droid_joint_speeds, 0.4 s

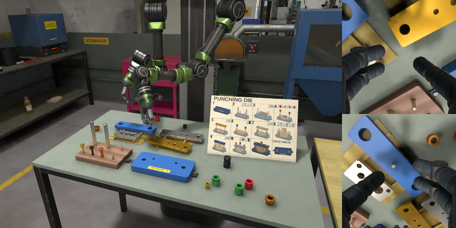R joints -4 -7 131 -26 -92 -145, 433 -249 1052, 0 0 -100, -77 64 0, 33, tips 0 -26 146, 12 24 146, -12 24 146. L joints -40 32 68 -39 -94 -102, 574 -102 998, -1 0 -100, 73 68 -1, 33, tips 0 26 146, 12 -24 147, -12 -24 147. Torso joints 754. Base. Camera 1625 362 1540, -87 -29 -40, -30 95 -2

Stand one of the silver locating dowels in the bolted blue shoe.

[-0.01, -0.01, 0.02, -0.01, -0.01, 0.01, 0.74, 0.000, 0.000, 0.000, 0.000, 0.000, 0.000, 0.000, 0.000, 0.000, 0.00, -0.02, 0.04, 0.00, -0.01, -0.01, 0.73, 0.000, 0.000, 0.000, 0.000, 0.000, 0.000, 0.000, 0.000, 0.000, 0.000, 0.210, -0.138, -0.018]
